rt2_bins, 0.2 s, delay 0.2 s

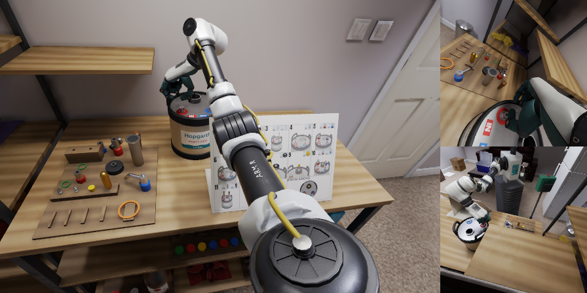R 547 -553 239, 1 1 -100, 84 54 2, 9, tips 18 29 107, 18 64 108, 6 43 74, -9 40 66, -22 39 59. Base. Head -56 38. Camera 83 -77 609, 38 -65 -65, -83 -56 7

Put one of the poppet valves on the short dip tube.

0 128 128 128 128 128 128 222 128 124 133 128 133 134 128 128 134 128 128 128 128 128 128 128 128 128 128 128
